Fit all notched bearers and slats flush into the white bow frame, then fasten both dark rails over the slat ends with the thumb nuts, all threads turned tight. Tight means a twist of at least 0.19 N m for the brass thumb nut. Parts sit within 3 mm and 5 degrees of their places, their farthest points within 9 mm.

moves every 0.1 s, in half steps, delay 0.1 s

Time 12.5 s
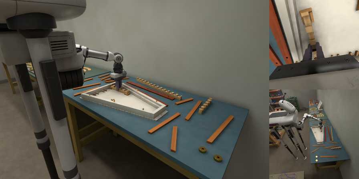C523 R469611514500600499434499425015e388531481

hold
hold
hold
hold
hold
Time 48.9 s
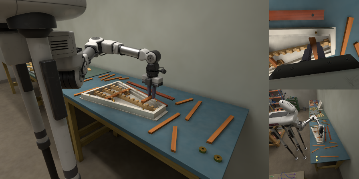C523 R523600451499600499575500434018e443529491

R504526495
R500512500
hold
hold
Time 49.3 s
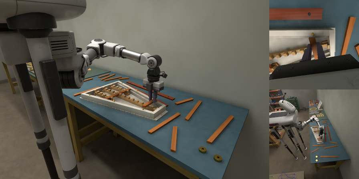C523 R523603450500600499575500434018e444531491

hold
R500502500
R500506500503500499500
R500512500e498514504
R500514500e501516503
R500516500e502508501
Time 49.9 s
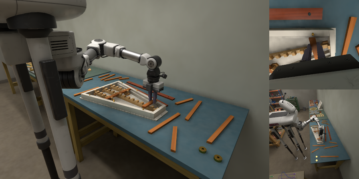C523 R523605450500600500575500434018e444533491

R500514500e502506501
R500512500e499506502
R500512500
R500508500
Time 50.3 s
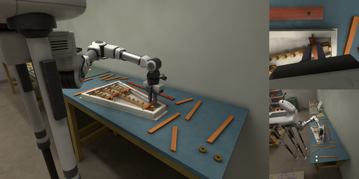C523 R523608450500600500575500434018e445534491

hold
hold
R500502500500500500510
R500502500500500500506
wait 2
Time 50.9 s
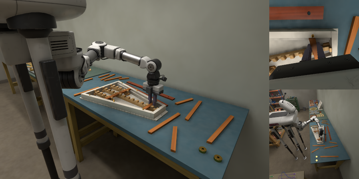C523 R523609450500600500575500434024e445534491

hold
hold
hold
hold
R500476500
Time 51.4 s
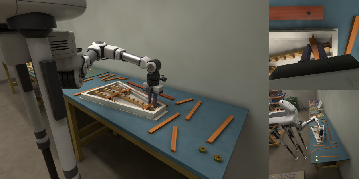C523 R523609450500600500575500434024e445534491

R504452495500500500513
R519438476500502500500
R539442454500504500500
R560458430500508500500
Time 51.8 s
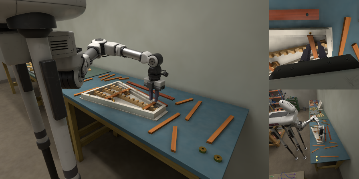C523 R527598446500600500574500433024e449529489

R572478418499512502500
R574500412497514501500
R569514421498512499500
R551530441500508500500
